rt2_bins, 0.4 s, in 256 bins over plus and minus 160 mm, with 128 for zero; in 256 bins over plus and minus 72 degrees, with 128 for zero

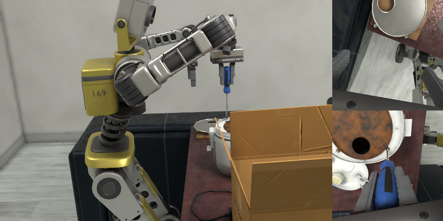R 380 35 328, -2 0 -100, -100 -6 2, 24. L 287 391 241, 0 0 -100, 0 -100 0, 110. Base. Camera 97 -1621 817, 3 94 -33, 100 -6 -7

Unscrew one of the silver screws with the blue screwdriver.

0 128 129 128 125 127 43 255 128 128 128 128 128 128 0 128 128 128
